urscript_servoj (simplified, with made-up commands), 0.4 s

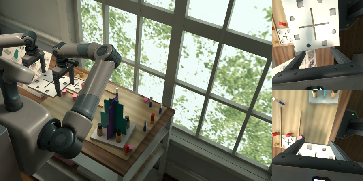R joints 115 -4 -108 93 -65 71 -4, 502 148 215, 0 0 -100, -100 -4 0, 111. L joints 98 66 -87 121 98 -97 -32, 493 360 217, 0 0 -100, -100 -4 0, 110. Torso joints 645. Base. Camera -517 -853 1372, 68 36 -64, 50 -86 5
right: servoj([2.0124, -0.0725, -1.8818, 1.6212, -1.1302, 1.2329, -0.0633])
right: rq_move(35)
left: servoj([1.7083, 1.1435, -1.5106, 2.1102, 1.7142, -1.6974, -0.5509])
left: rq_move(36)
set_torso([0.645])
set_base([0.000, 0.000, 0.0000])

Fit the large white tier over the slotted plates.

right: servoj([2.0934, -0.0198, -1.7696, 1.5709, -1.0335, 1.3371, -0.1483])
left: servoj([1.8287, 1.0819, -1.4188, 2.0539, 1.8822, -1.8026, -0.4781])
set_base([0.000, 0.000, 0.0005])
